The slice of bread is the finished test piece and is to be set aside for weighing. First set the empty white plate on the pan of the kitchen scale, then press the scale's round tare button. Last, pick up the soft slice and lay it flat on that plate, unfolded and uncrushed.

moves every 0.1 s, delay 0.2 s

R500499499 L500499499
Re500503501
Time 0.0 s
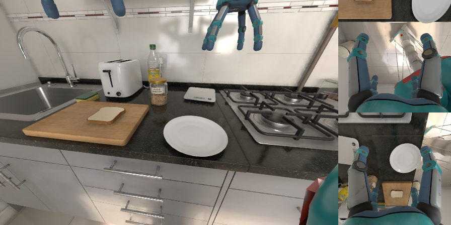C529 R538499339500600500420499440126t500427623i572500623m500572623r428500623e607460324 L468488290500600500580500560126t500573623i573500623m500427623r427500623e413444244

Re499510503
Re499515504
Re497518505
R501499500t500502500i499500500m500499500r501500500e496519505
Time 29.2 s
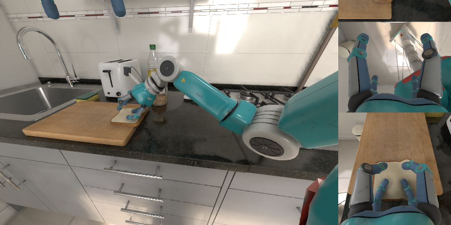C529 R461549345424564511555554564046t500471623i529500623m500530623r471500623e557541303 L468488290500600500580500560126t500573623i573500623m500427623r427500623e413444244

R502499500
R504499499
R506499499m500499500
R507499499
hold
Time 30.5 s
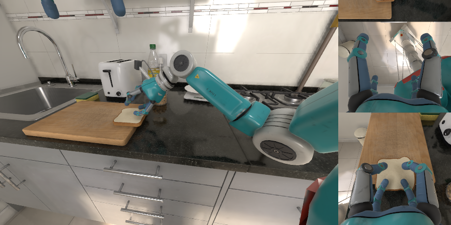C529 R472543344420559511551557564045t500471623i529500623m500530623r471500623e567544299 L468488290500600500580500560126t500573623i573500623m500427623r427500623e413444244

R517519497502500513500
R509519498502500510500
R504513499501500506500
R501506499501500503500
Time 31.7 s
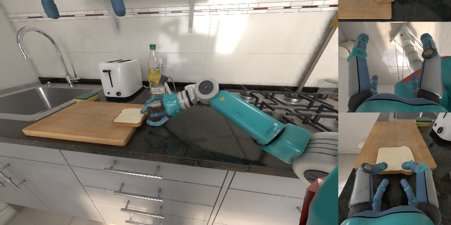C529 R481551343410542513539564566045t500471623i529500623m500530623r471500623e577548287 L468488290500600500580500560126t500573623i573500623m500427623r427500623e413444244

Re522485520
Re522483521
R500498500501500500500e520482521
R500498500e517482520
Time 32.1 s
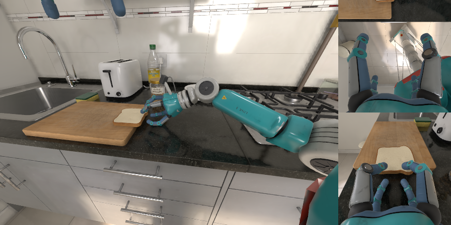C529 R481551343410542512539564566045t500471623i529500623m500530623r471500623e586542294 L468488290500600500580500560126t500573623i573500623m500427623r427500623e413444244

Re510489512
hold
hold
R496505499
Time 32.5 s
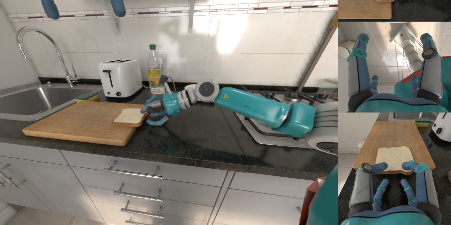C529 R481551343410542513539564566045t500471623i529500623m500530623r471500623e590537300 L468488290500600500580500560126t500573623i573500623m500427623r427500623e413444244

R492512499
R488510500
R486504501
R485500501
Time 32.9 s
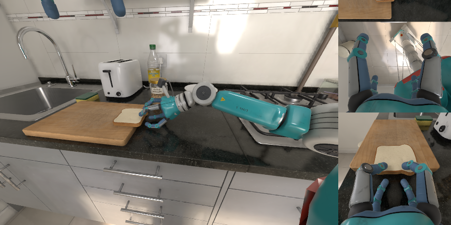C529 R477555343410542513539564566045t500471623i529500623m500530623r471500623e587539300 L468488290500600500580500560126t500573623i573500623m500427623r427500623e413444244

R486499501
R487498501
R489498501t500505500i496500500m500496500r504500500
R491498500500500502500t500512500i488500500m500489500r512500500
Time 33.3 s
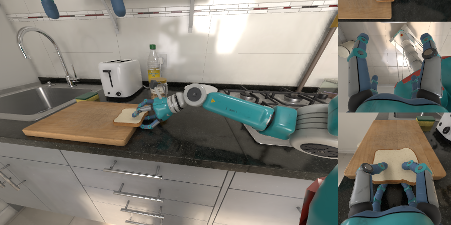C529 R472556344410542513539564566045t500471623i529500623m500530623r470500623e582540301 L468488290500600500580500560126t500573623i573500623m500427623r427500623e413444244

R494498500500500503500
R497497499500500504500t500506500i495500500m500488500
R498496499501500505500t500503500i495500500m500493500r508500499
R499497499501500505500t500502499i498500499m500497499r504500498
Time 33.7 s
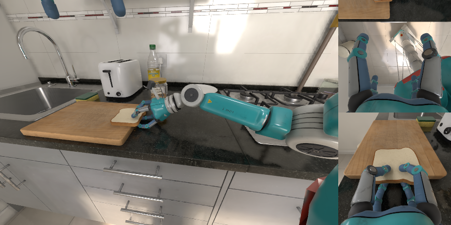C529 R471555344409540513538565566027t500481624i520500623m500522624r478500624e581540301 L468488290500600500580500560126t500573623i573500623m500427623r427500623e413444244

R500496499501500504500t500503499i497500499r503500498
R500497499501500503500i497500499m500497498r502500499
R501498499501500503500
R502499499500500503500i499500500
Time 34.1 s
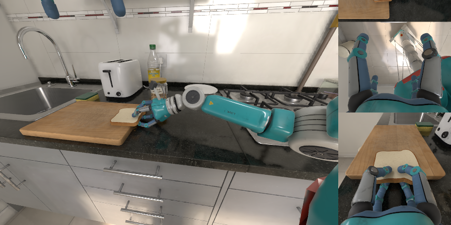C529 R470555344407535513535566567023t500484623i517500623m500520623r481500622e582541300 L468488290500600500580500560126t500573623i573500623m500427623r427500623e413444244

hold
R501498500
hold
hold
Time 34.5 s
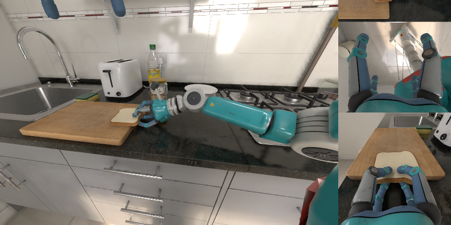C529 R471555344406533513533567567022t500484623i516500623m500519622r482500623e582541299 L468488290500600500580500560126t500573623i573500623m500427623r427500623e413444244

hold
R503499499
R506499498
R508499498
R507498498
R504498499
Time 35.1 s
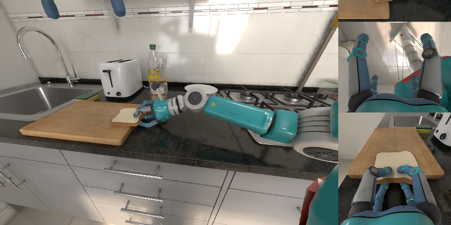C529 R472555343407533513533567567022t500484623i516500623m500519622r482500623e584540299 L468488290500600500580500560126t500573623i573500623m500427623r427500623e413444244

hold
R500499500500500499500t500497500i503500500m500502500r497500500
R500499500500500497500t500491501i509500501m500507501r492500501
R499499499499500496500t500487501i513500501m500510501r489500501
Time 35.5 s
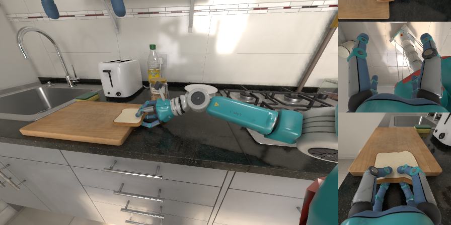C529 R474555343407533513533567567022t500484623i517500623m500519622r481500623e585540299 L468488290500600500580500560126t500573623i573500623m500427623r427500623e413444244

R498499500499500496500t500489500
R498499500500500496500i507500500r494500500
R499499500500500496500
R499499499499500497500t500499500
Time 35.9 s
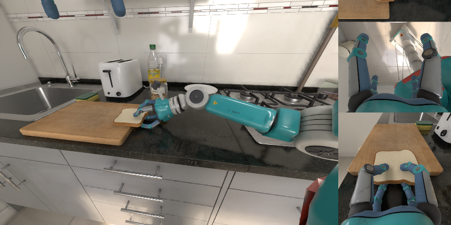C529 R473555343409538513537565566042t500472623i528500624m500528623r472500624e583540301 L468488290500600500580500560126t500573623i573500623m500427623r427500623e413444244

R499499500500500498500
R497499500500500499500
R495499500
R494498500
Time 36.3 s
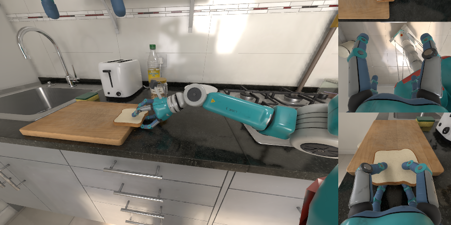C529 R472555344410542513539564566045t500470623i529500623m500529624r470500623e582539302 L468488290500600500580500560126t500573623i573500623m500427623r427500623e413444244

R495498500t500504500i495500500m500495500r505500500
R497499499500500501500t500512500i488500500m500488500r513500500
R500499499500500503500i488500500
R502498499501500503500t500501500i497500499m500496499r503500499
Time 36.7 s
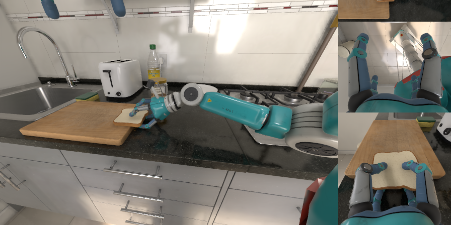C529 R470555344410542513539564566042t500472623i528500623m500528624r472500623e580540302 L468488290500600500580500560126t500573623i573500623m500427623r427500623e413444244

R501497499501500504500t500501500i497500499m500495499r504500499
R501498499501500504500t500501500i497500499m500496499r503500499
R502498499500500504500m500495499
R502498499500500503500
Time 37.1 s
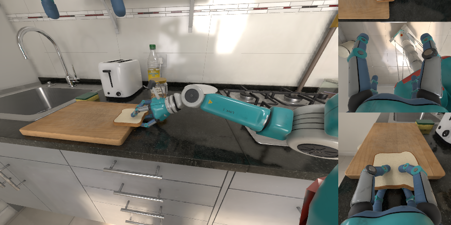C529 R470555344408538513536565566029t500478623i520500623m500521623r480500623e582540301 L468488290500600500580500560126t500573623i573500623m500427623r427500623e413444244

R501498499501500502500i499500500
R501498499501500502500t500501500i499500500
hold
R501499499500500501500r501500500
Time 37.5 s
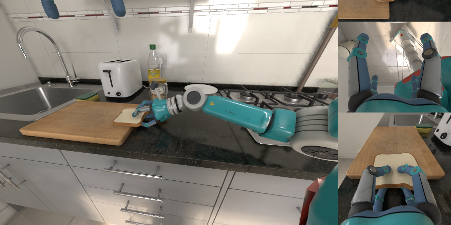C529 R471555344407534514534566567022t500481623i517500623m500517623r482500623e582540300 L468488290500600500580500560126t500573623i573500623m500427623r427500623e413444244

hold
Ri499500500m500498500
hold
R500497500t500501500r501500500
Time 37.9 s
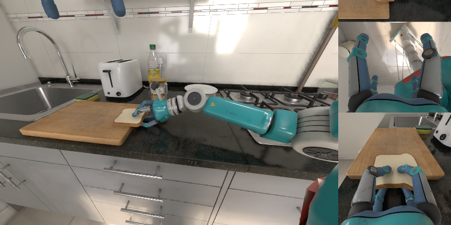C529 R471555343406533514533567567021t500482623i517500623m500516623r483500623e583541300 L468488290500600500580500560126t500573623i573500623m500427623r427500623e413444244

R499490500
R497481500i499500500r502500500
R497475500500500501500t500501499
R497471501500500502500
R497467501501500504500
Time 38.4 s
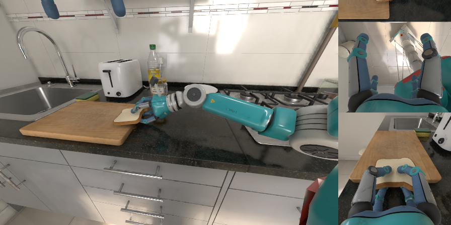C529 R470547344406532513532567567019t500483623i517500623m500516623r484500623e582540301 L468488290500600500580500560126t500573623i573500623m500427623r427500623e413444244

R498464500501500506500
R499464500501500508500t500501500i499500499
R500466499501500508500m500499499
R500473499501500507500r501500499
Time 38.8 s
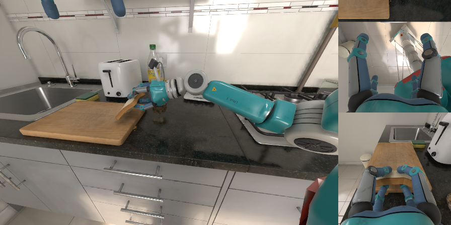C529 R469534344404524514527569568019t500483623i516500623m500516623r484500623e581538304 L468488290500600500580500560126t500573623i573500623m500427623r427500623e413444244

R500482499501500504500i499500500
R500490500m500499500
R500495500500500501500
hold
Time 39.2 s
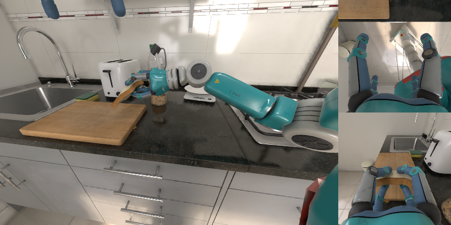C529 R469526344403518514522569568018t500483623i516500623m500515622r484500622e581538305 L468488290500600500580500560126t500573623i573500623m500427623r427500623e413444244

hold
hold
R509499502500502500500
R520499506500505500500
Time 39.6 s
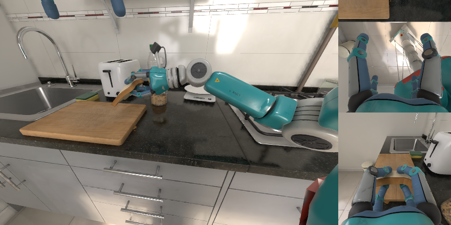C529 R469526344402517514522570568018t500483623i516500623m500515623r485500622e581538305 L468488290500600500580500560126t500573623i573500623m500427623r427500623e413444244

R531498510500508500500e519504485
R539498513500511500500
R544498515500512500500
R548498517500513500500
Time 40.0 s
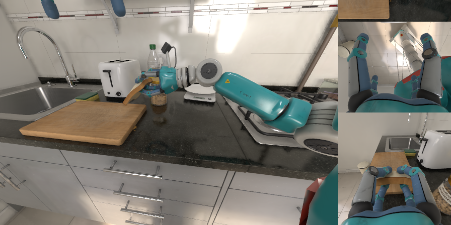C529 R480525348405517524529570565018t500483623i516500623m500515623r485500622e589539299 L468488290500600500580500560126t500573623i573500623m500427623r427500623e413444244

R549498517500513500500
R548498517500513500500
R547498519500513500500
R547498521500513500500
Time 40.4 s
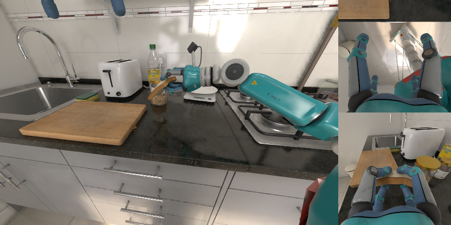C529 R501525356411518542541570558018t500483623i516500623m500515623r485500622e601538290 L468488290500600500580500560126t500573623i573500623m500427623r427500623e413444244

R543499526500512500500
R539500531500512500500
R533501536501511500500
R528502541501509500500
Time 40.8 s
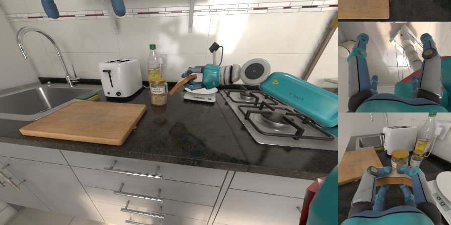C529 R519525368420518557551570550018t500483623i516500623m500515623r485500622e608535285 L468488290500600500580500560126t500573623i573500623m500427623r427500623e413444244

R522502544500507500500
R518502547500507500500
R515502547500507500500
R514502547500506500500
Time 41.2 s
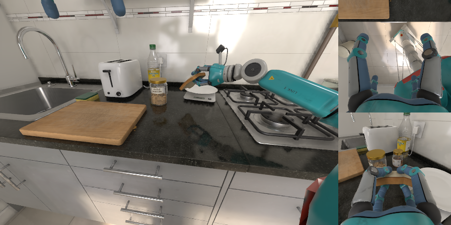C529 R529526387427517566557570544018t500483623i516500623m500515623r485500622e607532293 L468488290500600500580500560126t500573623i573500623m500427623r427500623e413444244

R514502547500505500500
R514503547500506500500
R514503547500506500500
R513503545500505500500e474493526
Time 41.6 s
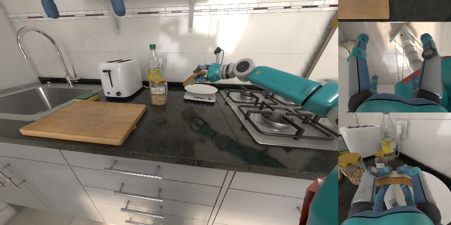C529 R536528409434517573560570539018t500483623i516500623m500515623r485500622e602527305 L468488290500600500580500560126t500573623i573500623m500427623r427500623e413444244

R512502539500505500500
R509502532500504500500
R507501523500503500500
R505500515
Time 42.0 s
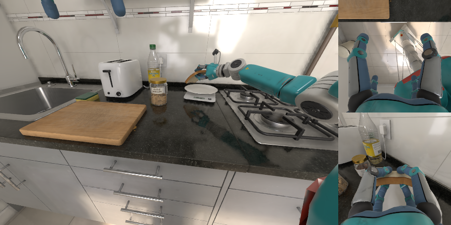C529 R541529427439517577563570534018t500483623i516500623m500515623r485500622e591524315 L468488290500600500580500560126t500573623i573500623m500427623r427500623e413444244

R503499507
R501498501500501500500
hold
hold
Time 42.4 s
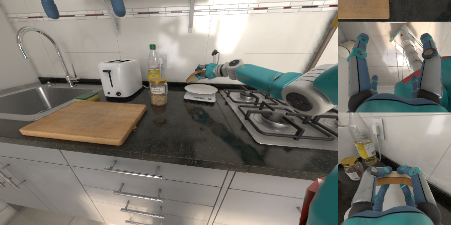C529 R543529431441517579564570533018t500483623i516500623m500515623r485500622e588522318 L468488290500600500580500560126t500573623i573500623m500427623r427500623e413444244

hold
hold
R500508500498500499500
R499518500497500497500
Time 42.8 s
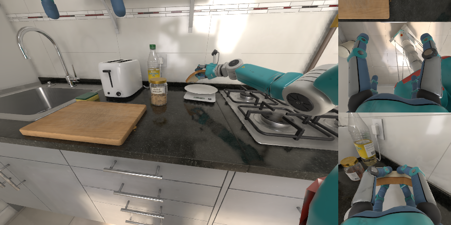C529 R543529431441517579564570533018t500483623i516500623m500515623r485500622e588522318 L468488290500600500580500560126t500573623i573500623m500427623r427500623e413444244

R501521497494500495500
R504519494491500494500i501500500m500500501r499500500
R508514491489500492500t500499500i502500500m500502500r498500500
R509511490488500491500t500496500i504500500m500505500r496500500
